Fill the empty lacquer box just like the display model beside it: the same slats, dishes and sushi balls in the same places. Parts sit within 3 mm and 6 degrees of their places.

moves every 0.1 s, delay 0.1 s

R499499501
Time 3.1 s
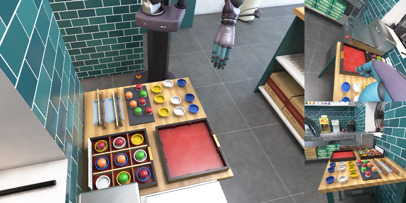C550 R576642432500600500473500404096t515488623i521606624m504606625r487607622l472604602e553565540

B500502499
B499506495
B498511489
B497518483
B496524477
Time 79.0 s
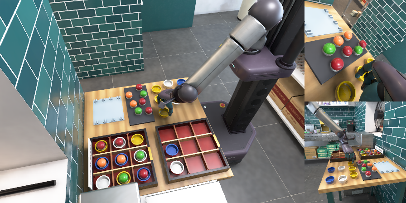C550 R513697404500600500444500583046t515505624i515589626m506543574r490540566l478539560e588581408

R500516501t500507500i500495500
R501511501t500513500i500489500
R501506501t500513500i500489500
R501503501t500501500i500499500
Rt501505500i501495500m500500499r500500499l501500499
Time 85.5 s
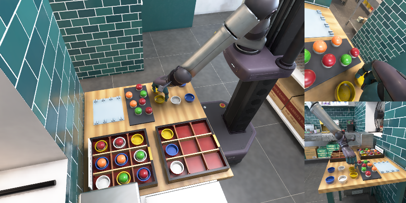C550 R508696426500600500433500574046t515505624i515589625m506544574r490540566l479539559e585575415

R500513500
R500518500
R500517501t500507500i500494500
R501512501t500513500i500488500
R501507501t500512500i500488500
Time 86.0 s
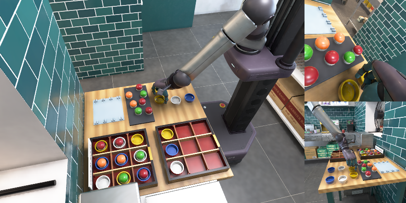C550 R508701425500600500433500574045t515506624i515588625m506544574r490540566l479539559e583579412

Rt500503500i500497500
Rt501506499i501494499m500500498r500500498l500500499
Rt500510499i501490499m500500497r500500497l500500497
Rm500500497
Rt500512499i501488499m500500497r500500497l501500497
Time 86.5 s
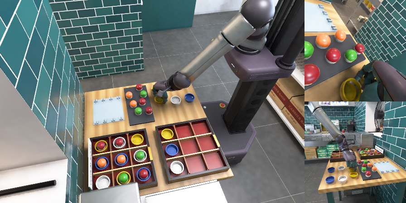C550 R508702425500600500433500574031t515515624i515579625m506544572r490540564l479539558e583581412

Rm500500497r500500497
R501490500m500500497l501501498
R502475497500499500500t501512498m500500497r500500497l500500498
R506463486500498500500
R513462470500497500500m500500497r500501497l500500498
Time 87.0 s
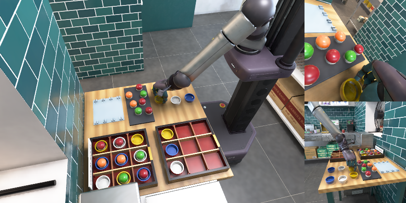C550 R508700425500600500433500574031t515516624i515578625m506544567r490540560l479540554e583579413

R519472453500496500500e523484503
R523484443500495500500m500500497r500501498l500501498
R525493439500495500500
R525497438500494500500
R526499438500495500500m500501499r499501499l500501499
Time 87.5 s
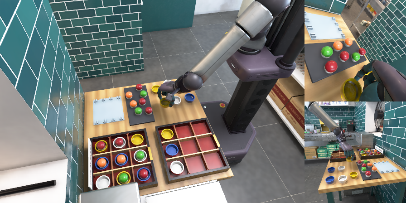C550 R515689407500600500429500570030t515516624i515579625m506544563r490541557l479541551e593573413

R526500438500494500500
R526500438499495500500
R525499438499494500500
R525499438499495500500
R525499437500495500500
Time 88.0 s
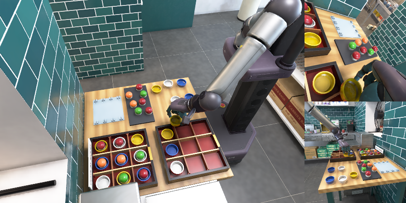C550 R526689380500600500423500564031t515516624i515579625m506545562r490542556l478542551e599578406

R525499437500495500500
R526499438500494500500
R525499439499494500500
R525500441499495500500
R521502448499496500500
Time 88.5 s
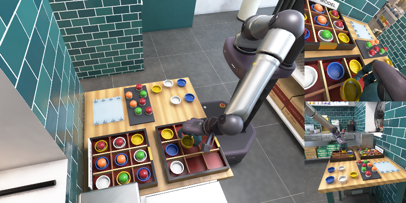C550 R537689353500600500419500558031t515516624i515579625m506545562r490542556l478542551e604587399

R517505459500497500500
R512506473
R507504486t502512499r500501499
hold
hold
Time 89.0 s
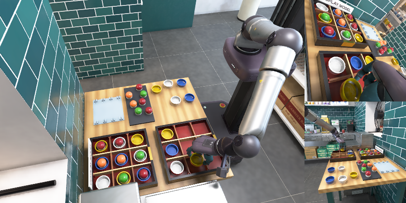C550 R543691337500600501416500555031t515516624i515579625m506545562r490542556l478542551e605598393

hold
R500509501499500500500
R500518501
R500523501
R500519501
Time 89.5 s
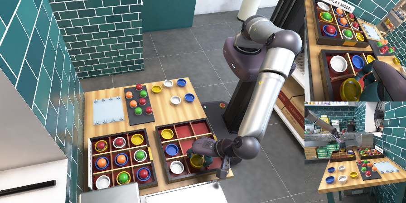C550 R543694336500600500416500555031t516516624i515579625m506545562r490543556l478542550e604599393

R500512501
R500507501t501509499i501491499
Rt500503500i500497500
Rt500499500i500501500
Rt500497500i500503500
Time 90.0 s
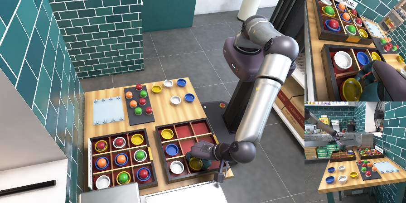C550 R543699336500600500416500555032t515515625i515579626m506545562r490543556l478542550e604603392

Rt500496500i500504500
R501499501
Rt500497500m500499503r500498502l500499502
Rm500498507r500499503l501498505
Rm500498507r500499503
Rm500500505l500500503
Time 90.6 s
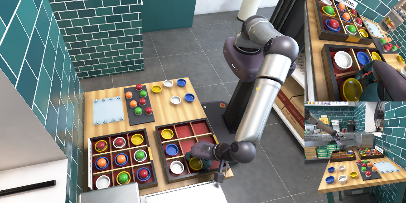C550 R543700336500600500416500555037t515511625i515583626m506544566r490541557l478540552e604603392

Rr500500502l500500502
hold
Rr500500502
Rt499498500r500500502
hold
R501490503r500499501
R501476507500502500500r500499501
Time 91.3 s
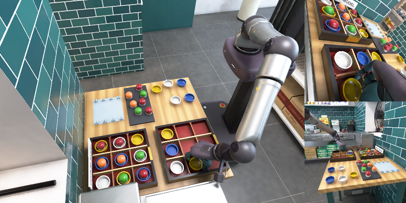C550 R543699336500600500416500555038t515511625i515583626m506544571r490541562l478540556e604603392

R502466519500505500500t500492500i500506500m500500502r500500502l501500502e501470511
R503467537500510500500t500494500m500500503r500500502
R504477554500513500500r500500502l500500502
R504488563500515500500m500500502r500500502
R505495567501516500500l500500501
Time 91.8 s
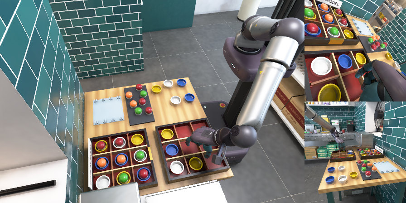C550 R544689349500600499423500564047t515504625i515589626m506544573r490541565l478539559e605591397

R505498567501516500500t500501500r500500501
R505499568501516500500t500501500
R504499568500516500500
R505499568500517500500
R504499568500517500500
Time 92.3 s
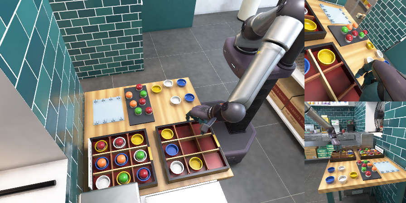C550 R545688377500600499440501580047t515504625i515589626m506544574r490541566l478539559e608577405

R505499567501516500500
R504499567501516499500
R505499567501516499500
R504499568500516500500
R505502567500516500500
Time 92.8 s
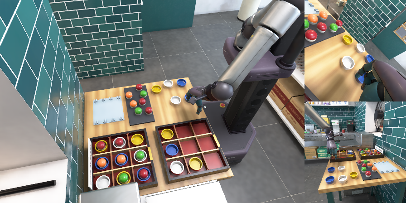C550 R547688405500600500460500592047t515504625i515589626m506544574r490541566l478539559e607569412

R505506563500515500500
R504513553501513500500e486499504
R502520538501509500500
R502520522
R501514510500502500500
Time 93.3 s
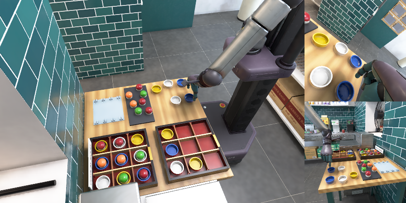C550 R548693427500600500478500598047t515504625i515589626m506544574r490541566l478539559e603567416

hold
hold
hold
R501506500
R501513499
R501518500
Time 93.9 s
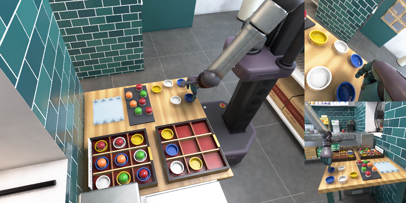C550 R548696429500600500479500598047t515504625i515589626m506544574r490541566l478539559e601569414

R500517500t500505500i500495500
R500512501t500511500i500489500
Rt500511500i500489500
R500502501t500504500i500495500
Rt500502500i500496500m500500499
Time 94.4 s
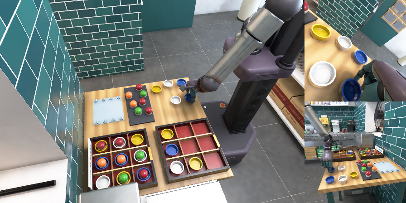C550 R548702428500600500479500598034t515513625i515580626m506544574r490541566l478539559e599574410

R501500501t501507499i501492499m500500497r500500497l501500498
Rt501510499i501490499
Rm500500497r500500497l501500497
Rt500512498i501488498m500500497r500500497
R500491499500499500500m500500497l500500498
R500475497500497500500m500500497r500500497l500500498
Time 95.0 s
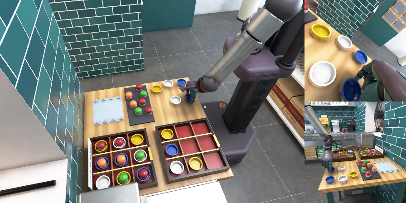C550 R548702428500600500479500598031t515515624i515578625m506544570r490540562l479539556e599574410

R498464485500493500500t501513499m500500497l500500498
R497463468500487500500m500500497r500501497l500501498
R495472451500483500500
R493484439500480500500m500500497r500501498l500501498
R493493435500479500500
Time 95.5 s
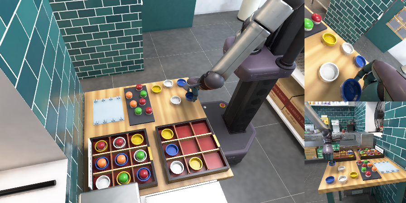C550 R547691419500600500467500594031t515515624i515578625m506544565r490541558l479540553e605567415

R492498434500479500500m500501498r500501498l500501498
R493499434499479500500
R493499434499479500500
R493499434499479501500
R493499434500479501500
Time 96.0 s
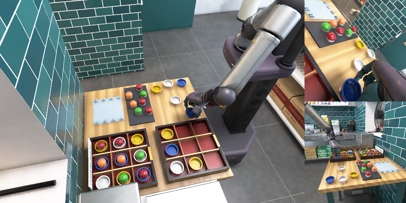C550 R543689391501600500440500580031t515515624i515578625m506545563r490542556l478542551e607572409

R492500435499480501500
R492500436499480500500
R493502444499483500500
R495504455499488500500
R498506471499493500500
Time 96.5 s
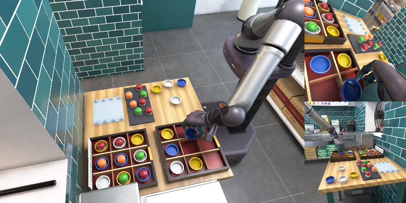C550 R540689364500600500420500559031t515515624i515578625m506545563r490542556l478542551e606581402

R499504485
hold
hold
hold
hold
hold
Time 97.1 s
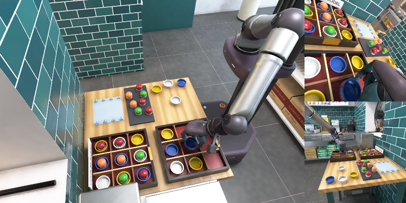C550 R539691356501600500416501554031t515515624i515578625m506545563r490542556l478542551e605585400

R500508501e496506497
R499517501e494512494
R499522501e494515493
R500519501
R501512501
R501507501t501509499i501491499r499501500
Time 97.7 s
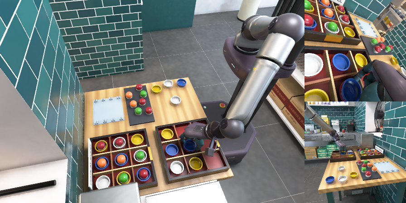C550 R539697356500600500416501554031t515515624i515578625m506545563r490542556l478542551e604588398

Rt500503500i500497500r500501500
R501500501t500499500i500501500r500499500
Rt500497500i500503500r500499500
Rt500496500i500504500
hold
Rm500499503r500500502l500499502
Rm500499507r500499503l500499503
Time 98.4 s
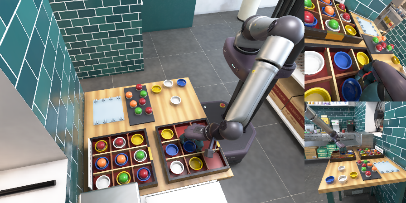C550 R539699356500600500416501554038t515511625i515582625m506545563r490542556l478542551e604590398

Rm500498507r500499507l501497504
Rm500500506r500499506l501499505
Rm500500505
Rr500500502l500500503
Rr500500502
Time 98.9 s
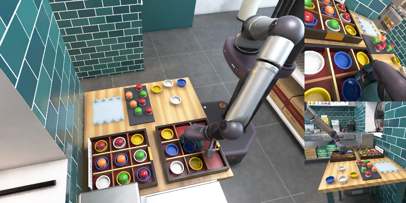C550 R539699356500600500416501554038t515510625i515583625m506543572r490540564l479539557e604590398

Rr500500502l500500502
hold
R501491503
R500477507500501500500
R498467519500504500500t500495500i500507500
R496468536500509500500
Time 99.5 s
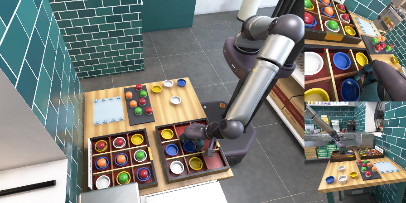C550 R539697356500600500416501555038t515510625i515583625m506543574r490540566l478539559e604588399

R494478553500512500500
R492488562500514500500
R492495565500514500500
R492498565501514500500
R492499566501514500500
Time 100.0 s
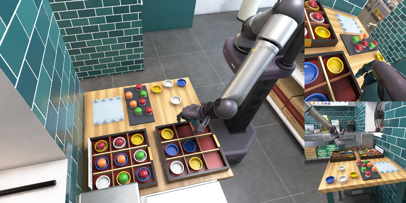C550 R536688376500600499426501567046t515505625i515589625m506543574r490540566l478539559e604576406

R492499566501514500500
R492499566500515500500
R492500566500515500500e488488514
R492502565500514500500e486491513
R493506562500513500500e485495510
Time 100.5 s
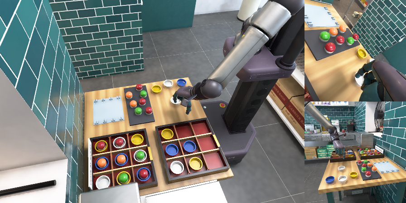C550 R532688403500600499442501581046t515505625i515589625m506543574r490540566l478539559e601570412

R494513552501511500500e485503503
R496520537501508500500
R498520521
R500513509500502500500
R501505504
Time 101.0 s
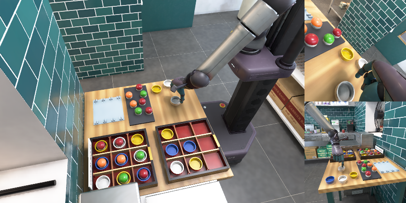C550 R529694423501600500454500589046t515505625i515589625m506543574r490540566l478539559e595571414

hold
hold
hold
R500506500
R500513500
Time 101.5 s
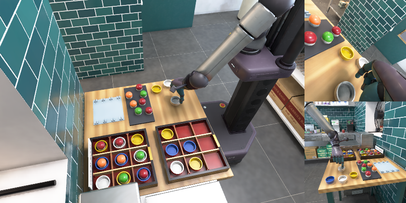C550 R529696424501600500455500589046t515505625i515589625m506543574r490540566l478539559e594572413

R500518500
R500517500t500505500i500494500
R500512500t500511500i500488500
Rt500511500i500488500
R501502501t500509500i500495500
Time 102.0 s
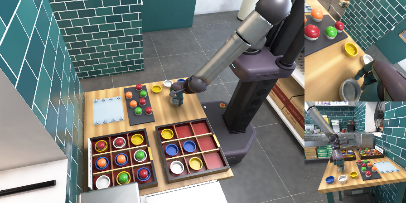C550 R529702423501600500454500589035t515512625i515581625m506543574r490540566l478539559e592577410

Rt500497500
R501500501t501501500i501496500
Rt500505499i501491499m500500498r500500498l501500498
Rt500510499i501488499m500500497r500500497
Rm500500497l501500497
R501491499500499501500t501513498i501488498m500500497r500500497
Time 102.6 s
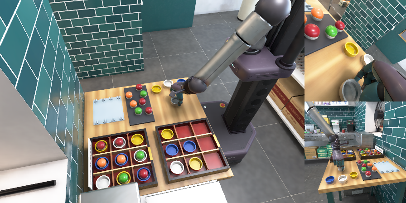C550 R529702423501600500455500589031t515514625i515576625m506543571r490540564l479539558e592577409

R501475497500497501500i501488498m500500497r500500497l500500498
R503464486500493500500m500500497r500500497l500500498
R505462469500488500500m500500497r500500497l500500498
R506472453500483500500
R508484441500481500500m500500497r500501497l500501498
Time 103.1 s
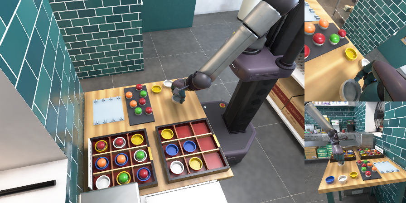C550 R530692417500600500447500585030t515514624i515576625m506543567r490540560l479540554e597571413

R508493436500480500500
R509497435500480500500
R508499436499480500500m500501498r499501499l500501498e507509489
R509499438499480500500e505510489
R507502445499483500500e503511489
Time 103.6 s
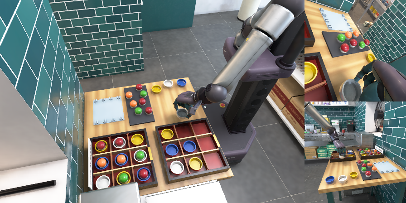C550 R533689390500600500425500566031t515514624i515576625m506544564r490541557l478541552e604572410

R507505456499488500500t500512499m500501499r500501499e502513488
R505506471e500512490
R503504485
R501501495500499501500
hold
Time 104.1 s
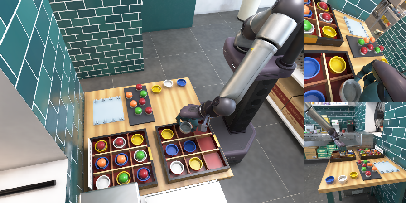C550 R535691375501600500416501555031t515514624i515576625m506545562r490542556l478541551e604576406

hold
hold
hold
R499509502
R498518503
R499523503
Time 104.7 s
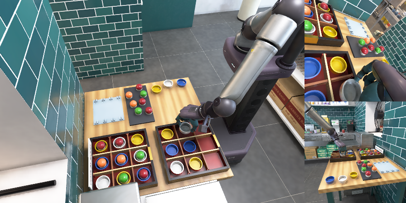C550 R535692375500600500416500554031t515514624i515576625m506545562r490542556l478541551e604577406

R500519502
R501512501
R500507501t500509499i501491499r500501500
Rt500503500i500497500r500501500
R500500501t500499500i500501500r500499500
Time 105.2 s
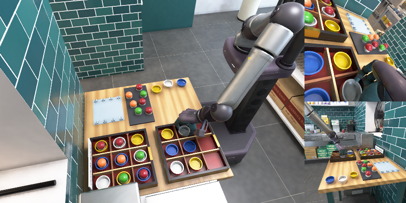C550 R535699375500600500416500554032t515514624i515576625m506545562r490543556l478541551e603582402

Rt500497500i500503500r500499500
Rt500495500i500505500
Ri500506500m500499505r500499504l500500503
Rt500499500m500498507l500499503
Rm500499508r500499507l501498506
Rm500500506l500499503
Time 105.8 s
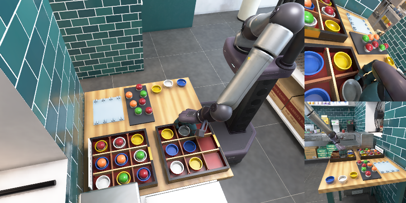C550 R534699375500600500416500554039t515509624i514583625m506543568r490541560l478541554e603582402

Rm500500505r500500504l500500503
Ri501501500r500500502l500500502
Rr500500502
hold
Rl500500501
Ri500502500
R501491503500501500500
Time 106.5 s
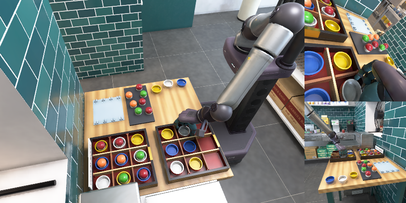C550 R534699375500600500416500554038t515510624i515582625m506543574r490541566l478539559e603582402

R501476507500503500500l501500501
R502466519500507500500t500495500i500509500
R503467538500513500500i500508500
R505478554500517500500i500504500
R505489563500520500500i500499500
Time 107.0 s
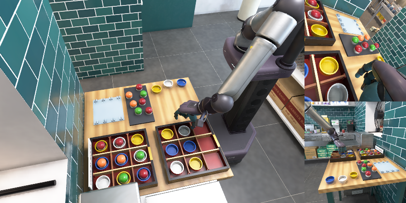C550 R535690383500600500422500562046t515506625i515591626m506543574r490541566l479539560e605575407

R505495566500521500500
R506498567500521499500
R506499568500522499500e492487515
R506500568500521500500e490489515
R505499568500522500500
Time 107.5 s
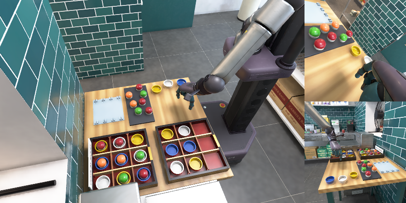C550 R537688410500600499444501583047t515505624i515589626m506543574r490541566l479539560e604568414

R506500567501521500500
R505499567501521500500
R506500567501521500500
R505502566500521500500
R505506564500521500500
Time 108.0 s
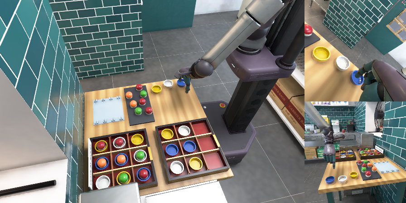C550 R539688438500600500472500596047t515505624i515589626m506543574r490541566l479539560e599564420

R505512554500517500500
R504520538500512500500
R503520522500507500500
R501514510
hold
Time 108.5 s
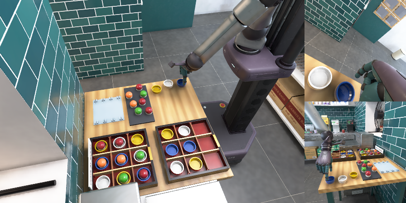C550 R540695456500600500492500600047t515505624i515589626m506543574r490541566l479539560e590567420

hold
hold
R501506500
R501513500
R501518500
R500517500t500505500i500495500
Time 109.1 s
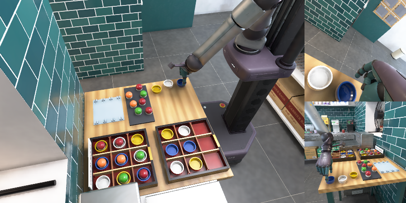C550 R540697456500600500492500600047t515505624i515589626m506543574r490541566l479539560e588570418

R501512500t500511500i500489500
R501507501t500511500i500489500
Rt501500500i500500499
Rt500504499i500496499m500500499r500500499l500500499
Rt501509499i501491499m500500497r500500497l500500497
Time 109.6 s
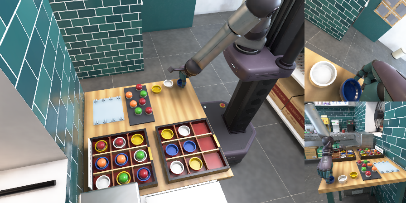C550 R540702456500600500492500600033t515514625i515580625m506543574r490541566l479539560e586574416

Rt501512499i501488499
Rt501510499m500500497r500500497l501500497
Rt500512499i500488499m500500497r500500497l501501498
R501491499500499500500m500500497l501501498
R501475496500498500500m500500497r500500497l500500498
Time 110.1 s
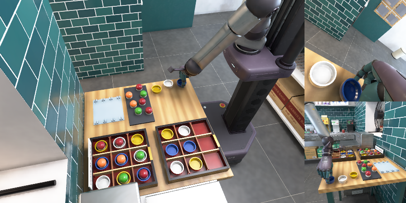C550 R540702456500600500492500600030t515515624i515578625m506543570r490540562l479540556e586574416

R503464485500494500500m500500497l500500498e526471517
R507462468500490500500m500500497r500501497l500500498
R510472452500487500500
R512484441500486500500i502488498m500501497r499501498l500501498
R513494436500485500500
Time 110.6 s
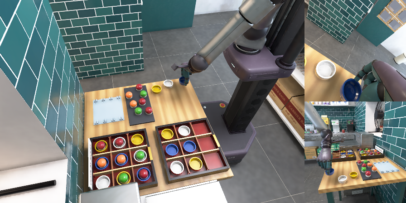C550 R542691447500600500483500599030t515516624i514577625m506543565r490541558l479540553e596564421

R513498435500485500500
R514499435500485500500t501513498m500501499r500501499l500501499
R514499435499485500500
R514499435499485500500
R513500435499485500500
